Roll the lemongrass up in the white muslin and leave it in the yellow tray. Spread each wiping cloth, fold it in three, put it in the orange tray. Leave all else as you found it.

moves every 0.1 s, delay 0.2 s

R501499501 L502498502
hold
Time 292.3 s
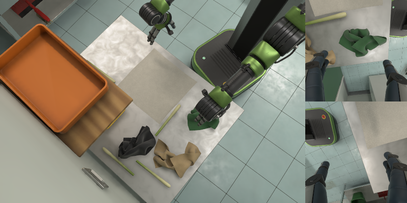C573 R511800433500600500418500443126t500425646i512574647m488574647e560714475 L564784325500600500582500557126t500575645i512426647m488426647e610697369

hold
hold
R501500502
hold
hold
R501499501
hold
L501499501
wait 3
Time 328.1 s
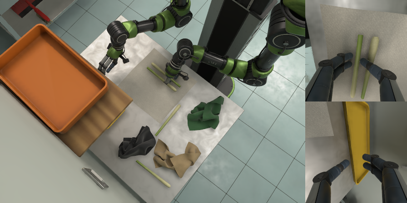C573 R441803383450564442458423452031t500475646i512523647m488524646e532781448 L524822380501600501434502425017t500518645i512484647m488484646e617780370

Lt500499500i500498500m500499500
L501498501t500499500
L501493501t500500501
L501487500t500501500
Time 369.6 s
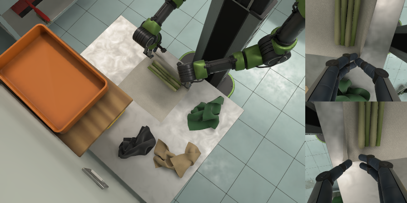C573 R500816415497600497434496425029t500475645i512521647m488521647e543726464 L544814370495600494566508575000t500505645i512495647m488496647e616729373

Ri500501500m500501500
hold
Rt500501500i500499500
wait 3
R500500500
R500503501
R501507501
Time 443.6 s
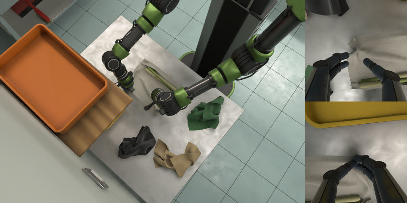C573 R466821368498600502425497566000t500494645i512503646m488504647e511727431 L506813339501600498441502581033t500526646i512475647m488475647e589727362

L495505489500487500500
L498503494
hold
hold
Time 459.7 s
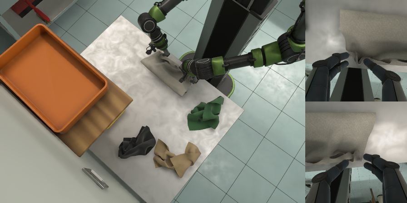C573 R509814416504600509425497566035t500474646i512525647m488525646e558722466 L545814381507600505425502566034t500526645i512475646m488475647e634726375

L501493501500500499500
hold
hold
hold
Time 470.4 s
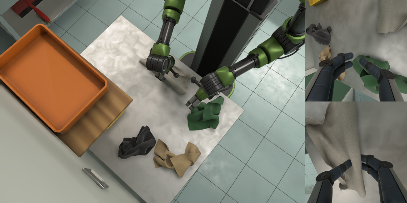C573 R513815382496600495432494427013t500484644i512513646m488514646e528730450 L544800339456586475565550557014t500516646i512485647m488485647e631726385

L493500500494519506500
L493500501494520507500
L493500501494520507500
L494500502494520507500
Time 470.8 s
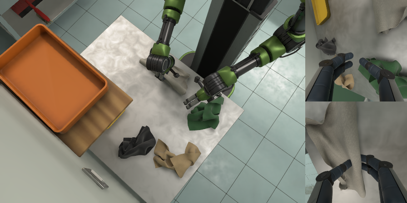C573 R513815382496600495432494427013t500484644i512512646m488514646e528730450 L542800339444581481572558537014t500516646i512485647m488485647e633726386

L494500503494520506500
L494500503494519507500
L493500503494519507500
L493500504494520507500
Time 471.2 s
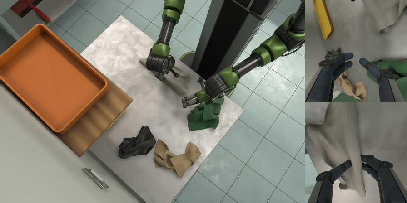C573 R513815382496600495432494427013t500484644i512512646m488514646e528730450 L539800340434575491574566515014t500516646i512485647m488485647e633725388

L493500505494520507500
L494500505494520507500
L493501506494519507500
L492503507493519506500
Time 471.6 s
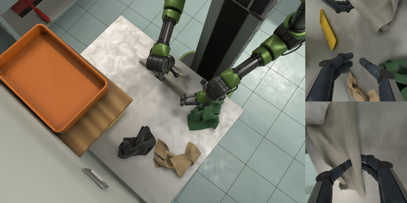C573 R513815382496600495432494427013t500484644i512512646m488514646e528730450 L536800341427569502568573493014t500516646i512485647m488485647e633725389

L491505508493519506500
L490507509494520507500
L489509511494520507500
L488511511494520507500
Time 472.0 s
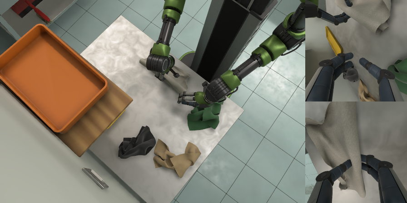C573 R513815382496600495432494427013t500484644i512512646m488514646e528730450 L533801344424564515559576472014t500516646i512485647m488485647e632726388

L488512511494520507500
L489514511494519506500
L490514511494519506500
L490515510494519507500
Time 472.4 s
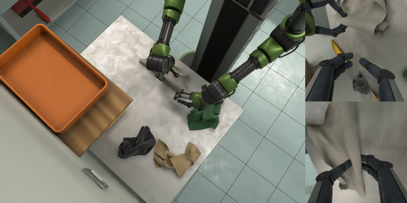C573 R513815382496600495432494427013t500484644i512512646m488514646e528730450 L529805348424559529543578454014t500516646i512485647m488485647e628727386

L492515510494520507500
L493516508494520507500
L495518508494520506500
L497519507494519506500
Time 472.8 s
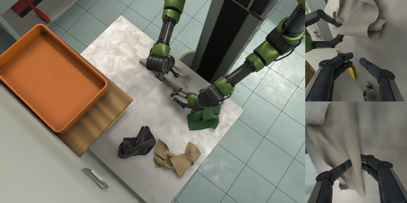C573 R513815382496600495432494427013t500484644i512512646m488514646e528730450 L526810352428555543524577441014t500516646i512485647m488485647e624728383

L499516507495515505500
L500512505497511504500
L501507503498506502500
L500503501499503501500
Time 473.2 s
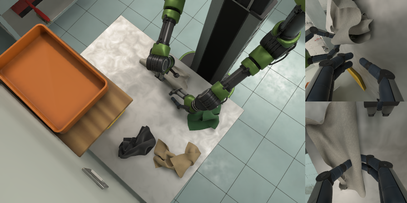C573 R513815382496600495432494427013t500484644i512512646m488514646e528730450 L524817354435553554505574433014t500516646i512485647m488485647e619729380

hold
hold
hold
hold
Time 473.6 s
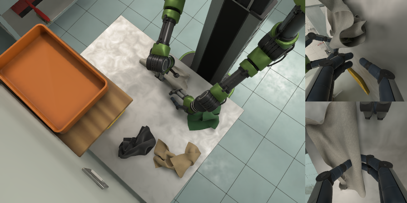C573 R513815382496600495432494427013t500484644i512512646m488514646e528730450 L524818354436553556502573432014t500516646i512485647m488485647e618729379

L501499501
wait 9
R500496501499500501500
R500493501498500501500
R500489501497500502500
R500487500497500502500
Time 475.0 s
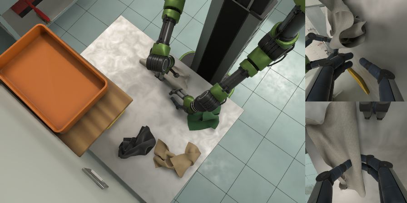C573 R513814382495600494432493427013t500484644i512512646m488514646e528729451 L524818354436553556502573432014t500516646i512485647m488485647e618729379

R500487500497500502500
R500490500498500502500
hold
R501497500
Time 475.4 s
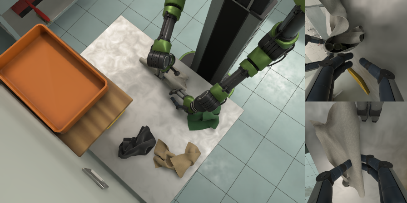C573 R513810382493599491432489428013t500484644i512512646m488514646e529729454 L524818354436553556502573432014t500516646i512485647m488485647e618729379

hold
hold
R500499501
hold
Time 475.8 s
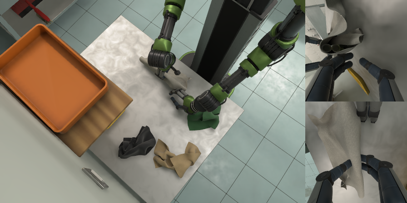C573 R513809382492599491432488428013t500484644i512512646m488514646e529729454 L524818354436553556502573432014t500516646i512485647m488485647e618729379

hold
hold
hold
hold
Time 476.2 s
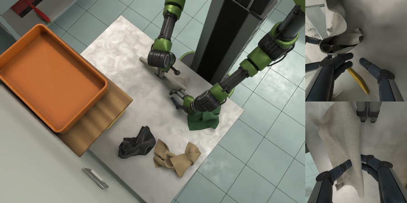C573 R513809382492599491432488428013t500484644i512512646m488514646e529729454 L524818354436553556502573432014t500516646i512485647m488485647e618729379

hold
R501495501499500501500
R502490501498500502500
R502483502497500502500
R502479503496500503500
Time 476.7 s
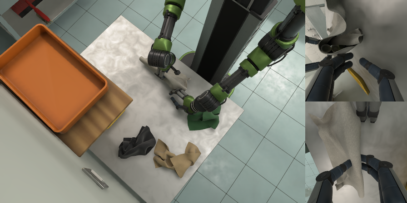C573 R513808382491599490432487428013t500484644i512512646m488514646e529729455 L524818354436553556502573432014t500516646i512485647m488485647e618729379

R502476504496500504500
R502475503496500504500
R503475503496500504500
R503476502495500504500
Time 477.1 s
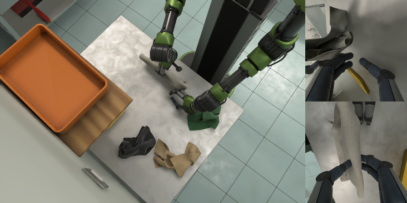C573 R513800383487598486433481429013t500484644i512512646m488514646e530728460 L525818355436553556502573432014t500516646i512485647m488485647e618729379

R502480502496500503500
R501485502497500502500
R501491501
hold
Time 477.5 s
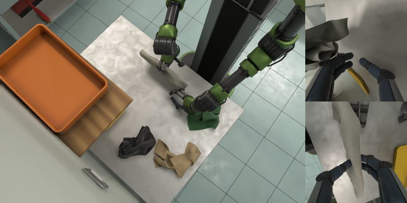C573 R514793383484597481433475430013t500484644i512512646m488514646e531727465 L525818355436553556502573432014t500516646i512485647m488485647e618729379

hold
hold
hold
hold
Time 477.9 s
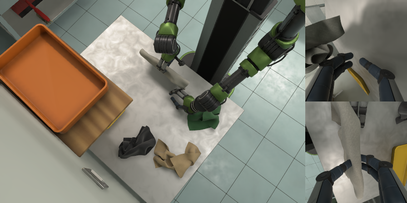C573 R514792383483597481434474430013t500484644i512512646m488514646e531727465 L524818354436553556502573432014t500516646i512485647m488485647e618729379

hold
hold
hold
hold
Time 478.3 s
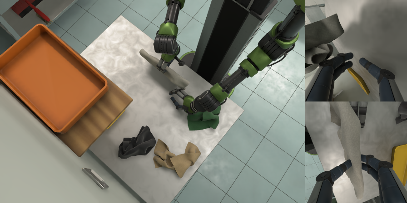C573 R514792383483597481434474430013t500484644i512512646m488514646e531727465 L524818355436553556502573432014t500516646i512485647m488485647e618729379

hold
hold
hold
hold
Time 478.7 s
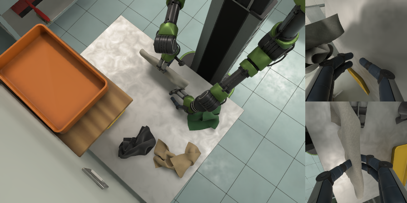C573 R514792383483597481434474430013t500484644i512512646m488514646e531727465 L524818354436553556502573432014t500516646i512485647m488485647e618729379

hold
hold
hold
hold
hold
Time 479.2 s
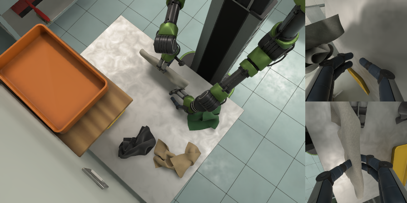C573 R514792383483597481434474430013t500484644i512512645m488514646e531727465 L524818354436553556502573432014t500516646i512485647m488485647e618729379

hold
hold
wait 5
R495498504500504501500 L504494496501497499500t500502500i500498500m500498500
R489497506500508501500 L508488490502493497500t500511500i500489500m500489500
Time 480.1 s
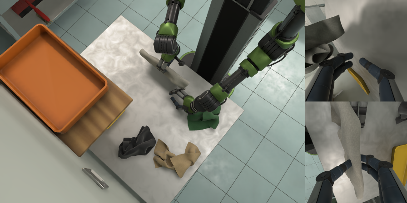C573 R514792383483597481434474430013t500484644i512512646m488514646e531727465 L524818354436553556502573432014t500516646i512485647m488485647e618729379

R480496510499514502500 L513481483503488495500t500519500i500481500m500481500
R475495512499518502500 L517476478503484493500t500517500i500482500m500482500
R472495512499521502500 L518477477504481492500
R473495511499522502500 L517479477504480492500
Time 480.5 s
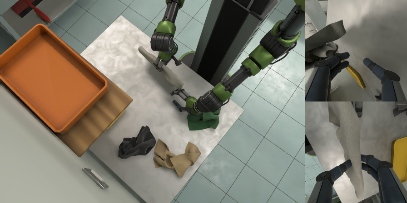C573 R508791386479596483425473440013t500484644i512512645m488514646e533727466 L528812349433555550514575435045t500532646i512469647m488470647e621728383

R475496508500522500500 L516482478504480491500t500502500
R476496507500522498500 L515484479505480491500
R477496505500522497500 L514486480505480492500
R479497504500522497500 L513487480505480492500
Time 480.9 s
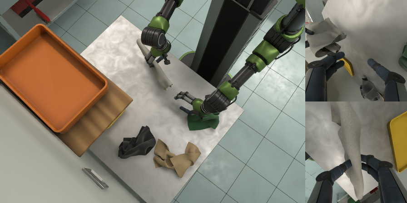C573 R499790389476596488412473462013t500484644i512512645m488514646e537727465 L534806341428560536536575445055t500536646i512464647m488464647e624727387

R480497503501522497500 L512487482504481492500
R481497503501521497500 L512488483504481491500
R481497503500521496500 L511489484504480491500
R481497502500522496500 L510491485505480491500
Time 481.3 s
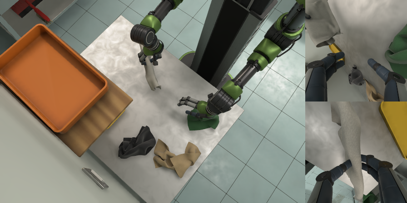C573 R491789390477597495404477486013t500484644i512512645m488514646e537728461 L538802334428566522555574460055t500536646i512464647m488464647e625727389

R482497501500522496500 L509493486505480492500
R483498501501522497500 L508494487504481492500
R482498501501522497500 L507496488504481492500
R482497501500522496500 L506498489504481491500
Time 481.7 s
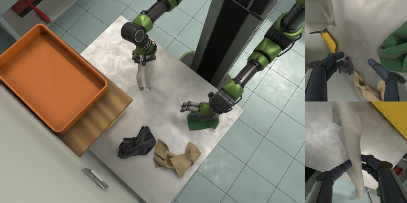C573 R485789391482598501402482512013t500484644i512512645m488514646e536728456 L541799328431572509569569479055t500536646i512464647m488464647e624727389

R482498501499521496500 L505499490505480491500
R481498500498521496500 L505499490505480491500
R481498500496521496500 L504499491505480492500
R481498500495521496500 L505499491504481492500
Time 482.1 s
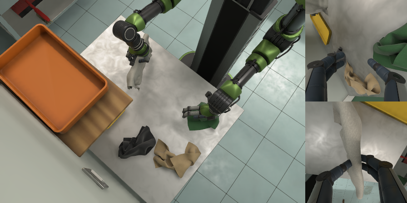C573 R479788391487599504408487537013t500484644i512512645m488514646e534729452 L543799324439579497579561501055t500536646i512464647m488464647e623728386

R481498500495521496500 L504499491504481492500
R481498500495521496500 L504500492504480491500
R481498500495521495500 L504501493505480491500
R481498499494521495500 L503501493505480492500
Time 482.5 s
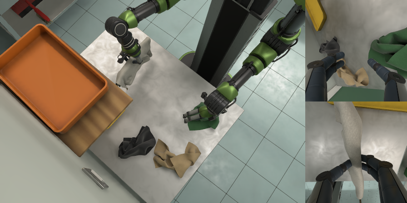C573 R472788391493600501420494559013t500484644i512512645m488514646e532729449 L545799321449585488582553523055t500537646i512464647m488464647e620728383

R480498498494521496500 L503501493505481492500
R481499498494521496500 L502502493504481492500
R481499498495521496500 L503503494505481491500
R481499498495521496500 L502503495505480491500
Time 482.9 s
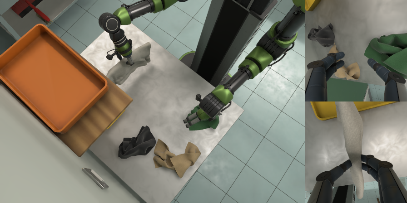C573 R465788390499600495437503578013t500484644i512512645m488514646e530730447 L546800318461590482579543545055t500537646i512464647m488464647e616729378

R481498497494521496500 L501504496505480491500
R481499496494521496500 L500504496504481492500
R481499495494521495500 L500504497503484494500
R481499494494521496500 L500503499503489495500
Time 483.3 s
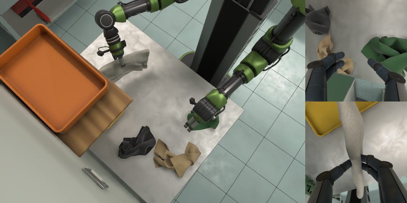C573 R458788388502599488459512591012t500484644i512512645m488514646e528730446 L546801316476595479569532565055t500537646i512464647m488464647e611730374

R482499494494521497500 L500502500502494497500
R483499493494521500500 L500501500501497499500
R483499493495521501500
R483500492495521501500m500494498
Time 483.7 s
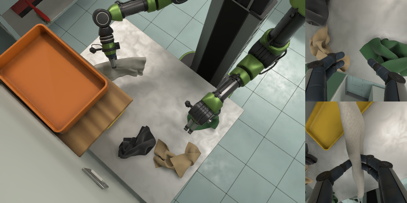C573 R451788386503598481484519597012t500484644i512512645m488514646e527730445 L546802315482596480564527572055t500537646i512464647m488464647e608730371

R482500491495521501500
R482500490494522501500
R481500489494522502500
R481501489494522502500 L501499501
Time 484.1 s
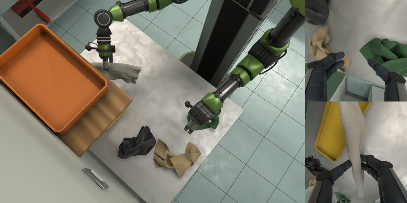C573 R445788383496597475508525596012t500484644i512512645m488514646e528730446 L546802315482596480563527572055t500537646i512464647m488464647e608730371

R481501488494521502500
R481501487494521501500
R481501485495521501500
R480502484495522501500
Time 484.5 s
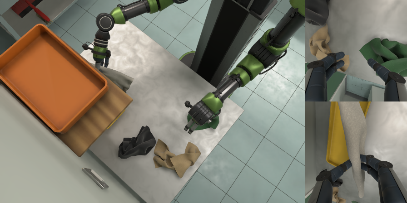C573 R437789378488595471532532589012t500484644i512512645m488514646e528730446 L546802315482596480563527572055t500537646i512464647m488464647e608730371

R479503482495522502500
R479503481496521503500
R482502483497517503500
R487501487498512502500
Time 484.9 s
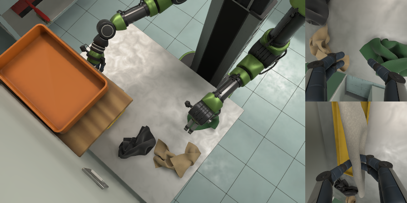C573 R430790372479593470554536576012t500484644i512512645m488514646e525730444 L546802315482596480563527572055t500537646i512464647m488464647e608730371

R493500492
R498500497499503501500
hold
hold
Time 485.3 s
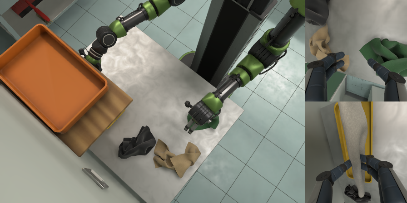C573 R426791369475592471561539569012t500484644i512512645m488514646e522730443 L546802315482596480563527572055t500537646i512464647m488464647e608730371

hold
hold
hold
R501498501
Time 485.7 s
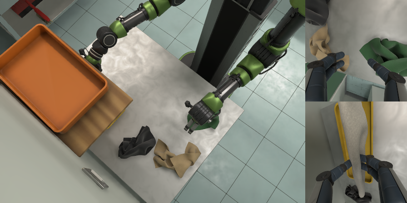C573 R426791368474592471561539569012t500484644i512512645m488514646e523730443 L546802315482596480563527572055t500537646i512464647m488464647e608730371

hold
hold
hold
hold
hold
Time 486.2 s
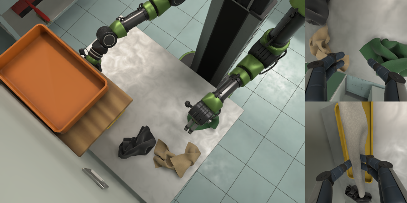C573 R426790369474592471561539569012t500484644i512512645m488514646e523730443 L546802315482596480563527572055t500537646i512464647m488464647e608730371

R503503503
R504508505500500499500
R505515506501500499500
R504519505
R499519498501500499500
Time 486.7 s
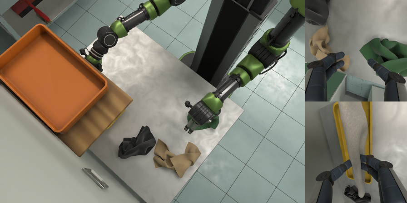C573 R427793370475592471561539569012t500484644i512512645m488514646e523730443 L546802315482596480563527572055t500537646i512464647m488464647e608730371

R493517492
R488514486
R487512485
R486511484
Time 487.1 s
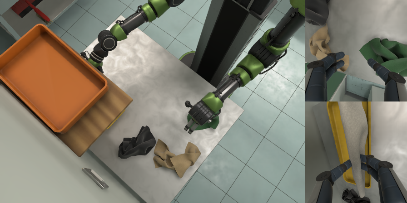C573 R425800368476593472562537569012t500484644i512512645m488514646e519729440 L546802315482596480563527572055t500537646i512464647m488464647e608730371

R487511484
R487510484
R487510484
R487509485
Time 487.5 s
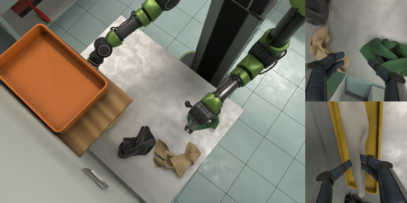C573 R420804362476593472562537569012t500484644i512512645m488514646e511728435 L546802315482596480563527572055t500537646i512464647m488464647e608730371

R488509486
R489508487
R489508487
R491509488
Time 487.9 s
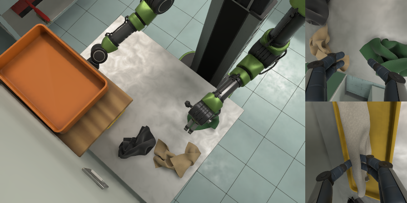C573 R415808357476593472562537569012t500484644i512512645m488514646e504726430 L546802315482596480563527572055t500537646i512464647m488464647e608730371

R492510490
R497510495499500501500
R500510500498500502500
R505508505498500502500
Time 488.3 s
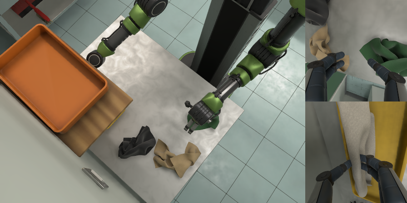C573 R412811353475593472561538569012t500484644i512512646m488514646e498723425 L546802315482596480563527572055t500537646i512464647m488464647e608730371

R507506509498500502500
R509505511498500502500
R509505511498500503500
R509505510498500502500
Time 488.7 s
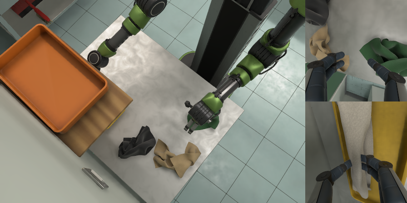C573 R414815355473591469561541568012t500484644i512512646m488514645e499724426 L546802315482596480563527572055t500537646i512464647m488464647e608730371

R508507509498500502500
R506506507
R505505505
hold
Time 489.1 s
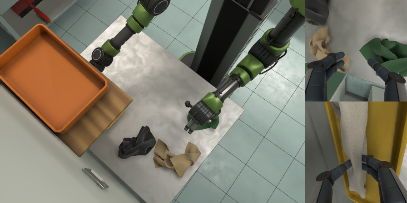C573 R416817358471590467559544567012t500484644i512512646m488514645e501725428 L546802315482596480563527572055t500537646i512464647m488464647e608730371

hold
hold
hold
R501499501
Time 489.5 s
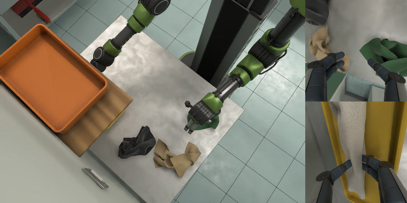C573 R417818358471590467559544567012t500484644i512512646m488514645e502725428 L546802315482596480563527572055t500537646i512464647m488464647e608730371

hold
hold
hold
hold
